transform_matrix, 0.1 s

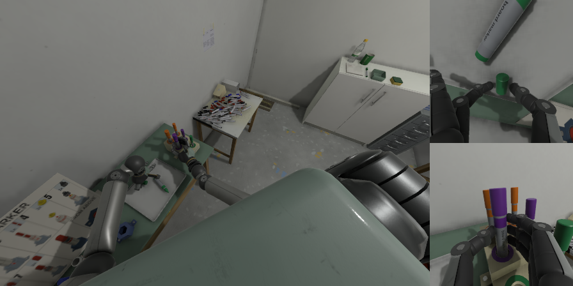R 655 -43 112, 98 19 -1, 19 -98 1, 15, tips 0 -17 145, 23 15 146, 0 15 146, -23 14 146. L 544 203 34, 15 22 -96, -82 57 0, 28, tips 0 24 145, 23 -101 131, 0 -22 147, -23 -103 129. Base. Camera 119 -31 805, 52 -25 -82, -43 -90 0
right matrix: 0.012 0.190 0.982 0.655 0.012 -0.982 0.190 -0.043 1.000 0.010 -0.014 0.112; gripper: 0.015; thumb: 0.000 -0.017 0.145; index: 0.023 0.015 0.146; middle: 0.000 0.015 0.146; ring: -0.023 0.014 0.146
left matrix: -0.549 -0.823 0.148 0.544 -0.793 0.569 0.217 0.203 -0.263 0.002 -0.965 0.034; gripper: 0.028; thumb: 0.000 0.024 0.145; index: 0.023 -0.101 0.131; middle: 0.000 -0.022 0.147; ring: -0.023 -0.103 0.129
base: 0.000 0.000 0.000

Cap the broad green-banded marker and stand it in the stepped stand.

right matrix: 0.012 0.190 0.982 0.654 0.012 -0.982 0.190 -0.043 1.000 0.010 -0.014 0.103; gripper: 0.000; thumb: 0.000 0.009 0.132; index: 0.023 -0.001 0.139; middle: 0.000 -0.001 0.140; ring: -0.023 0.000 0.141
left matrix: -0.552 -0.821 0.148 0.544 -0.792 0.571 0.216 0.204 -0.262 0.002 -0.965 0.026; thumb: 0.000 0.023 0.145; index: 0.023 -0.103 0.129
